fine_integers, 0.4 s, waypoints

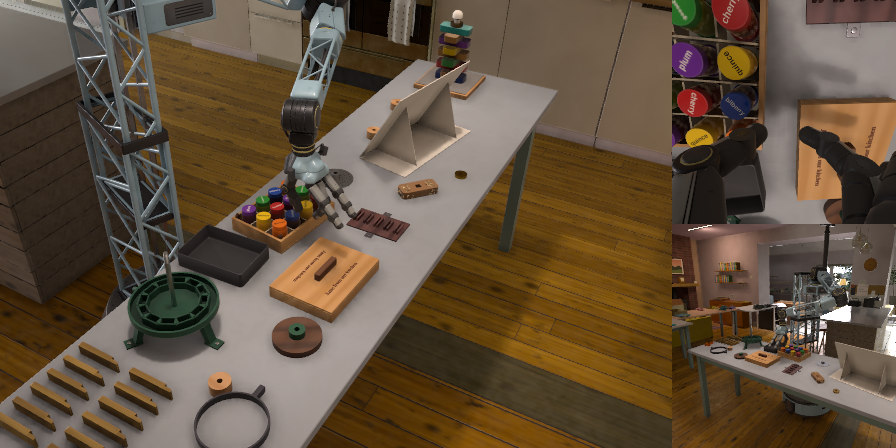R 184 -513 124, 2 -5 -100, 30 -95 5, 36, tips 0 -32 176, 30 124 157, 0 28 178, -30 124 158. Base. Camera -704 -1763 1194, 50 63 -59, 79 -61 1
18376,-51331,12376,30576,4622,140,3642,0,-3177,17563,3034,12416,15718,0,2795,17785,-3034,12409,15756,0,0,0

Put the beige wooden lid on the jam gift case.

14808,-60294,11155,30460,5130,165,3070,0,-3022,17650,3034,12475,15597,0,2768,17776,-3034,12633,15596,-11,0,-5
